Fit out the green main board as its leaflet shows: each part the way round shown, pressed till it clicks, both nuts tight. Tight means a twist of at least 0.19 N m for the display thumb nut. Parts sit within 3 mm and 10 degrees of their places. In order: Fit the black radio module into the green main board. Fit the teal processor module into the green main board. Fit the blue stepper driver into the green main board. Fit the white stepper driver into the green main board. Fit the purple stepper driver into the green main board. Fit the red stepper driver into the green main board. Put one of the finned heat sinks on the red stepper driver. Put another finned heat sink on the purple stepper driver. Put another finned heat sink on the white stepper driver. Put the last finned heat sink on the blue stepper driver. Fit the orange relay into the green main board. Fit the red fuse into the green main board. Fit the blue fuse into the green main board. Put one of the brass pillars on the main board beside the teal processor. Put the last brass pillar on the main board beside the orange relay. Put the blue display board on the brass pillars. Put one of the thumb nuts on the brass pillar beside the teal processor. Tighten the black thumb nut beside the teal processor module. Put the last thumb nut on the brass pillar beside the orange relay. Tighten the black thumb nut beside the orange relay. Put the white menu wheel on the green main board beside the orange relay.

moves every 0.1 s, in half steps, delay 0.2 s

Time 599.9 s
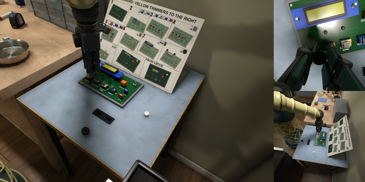C544 R466600387500600500554501416021e475483283

R512502556502418501500e513544533
R508502540503438499500e507532525
R506504523503464499500
R501508509500486500500
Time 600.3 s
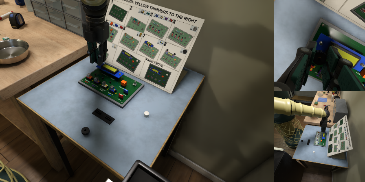C544 R469600400499600500595501470021e479494291

R499508502500496500500
hold
hold
hold
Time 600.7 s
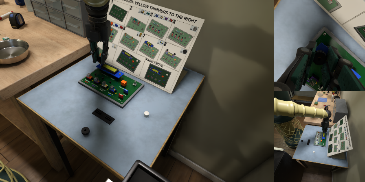C544 R470601403499600500599501487021e479497293

R500502500
hold
R498506499
R498508499
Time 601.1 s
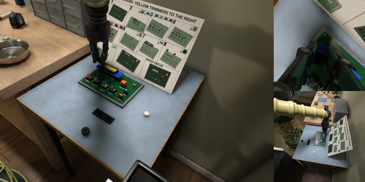C544 R470602403499600501599501487021e480497293

R500510500
R500512500
R500508500
R500504500
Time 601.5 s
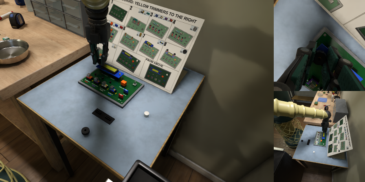C544 R470604403499600501599501487021e480498293

hold
hold
R498504499500518500500
R498504499500540500500
R498504499500568500500e489482509
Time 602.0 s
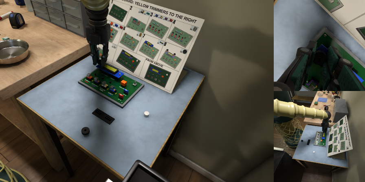C544 R470604403499600501599501487022e480498294

R498504499500592500500
R498504499500606500500e478466518
R498504499498608499500
R498502499498610499500
